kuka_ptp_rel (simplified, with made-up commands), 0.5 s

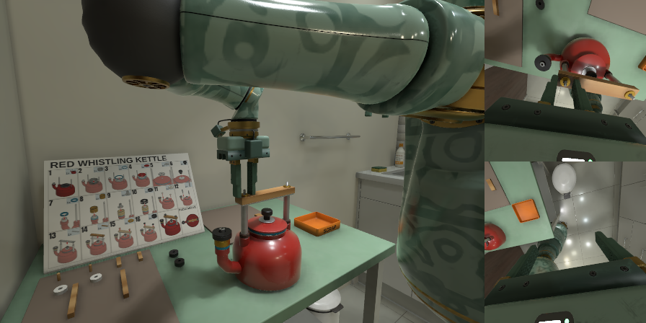R joints 163 51 -138 111 -87 108 -172, 381 -297 410, 3 1 -100, -1 -100 -1, 110. L joints 107 72 -101 128 -120 107 24, 357 307 215, -1 0 -100, 3 -100 0, 28. Torso joints 391. Base. Camera -42 570 345, 83 -54 -13, -54 -84 0

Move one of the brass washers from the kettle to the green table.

L: PTP_REL {A1 0.04, A2 -0.12, A3 0.05, A4 0.14, A5 -0.03, A6 0.12, A7 0.23}
L: GRIP(18.4)
